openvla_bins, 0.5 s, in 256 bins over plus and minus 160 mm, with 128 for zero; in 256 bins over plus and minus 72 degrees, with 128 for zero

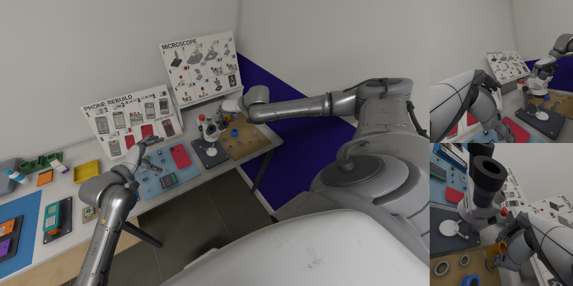R 59 -123 824, -1 35 94, -96 -28 9, 26, tips 15 27 134, 25 68 136, 7 71 135, -11 46 60. L -216 47 636, 48 10 87, 9 98 -16, 104, tips 9 10 133, 25 -112 135, 7 -113 135, -11 -113 131. Base. Head -29 50. Camera 741, 0 -64 -77

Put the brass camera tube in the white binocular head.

108 96 55 128 126 123 27 128 128 128 128 128 128 128 128 128 128 128 128 128 128 128 128 128 128 255 128 128 128 128 128 128 128 128 128 128 128 128 128 128 128 128 128
